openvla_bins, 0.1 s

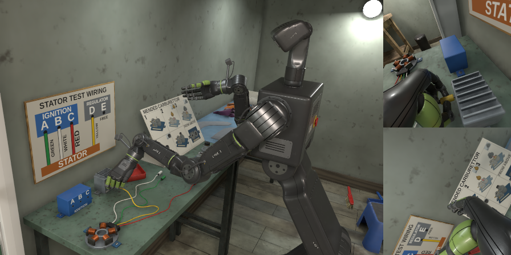R -18 -171 1387, -95 12 -28, -28 1 96, 96, tips 15 -12 123, 21 106 124, 4 106 125, -13 107 122, -28 104 102. L -325 246 1306, -36 83 43, 38 -29 88, 0, tips 16 -36 105, 18 -57 108, 6 -45 63, -10 -43 57, -22 -41 51. Base. Camera 1511, 6 -94 -35

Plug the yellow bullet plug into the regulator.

128 128 128 128 128 128 255 128 128 128 128 128 128 128 128 128 128 128 128 128 128 128 127 127 129 128 128 128 0 128 128 128 128 128 128 128 128 128 128 128 128 128 128 128 128 128 128
